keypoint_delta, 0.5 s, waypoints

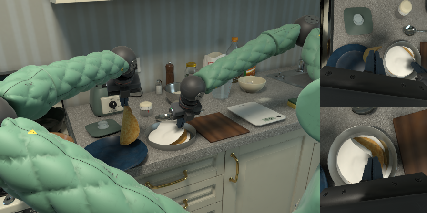R 59 501 1001, -19 87 45, 92 0 39, 2. L -149 380 955, -11 87 49, 97 0 23, 1. Base. Camera 561, -2 39 92, 100 4 0

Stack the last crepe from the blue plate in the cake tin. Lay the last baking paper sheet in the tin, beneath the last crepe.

R501520501493500498506500503 L500500500505500501496500499 B500500500
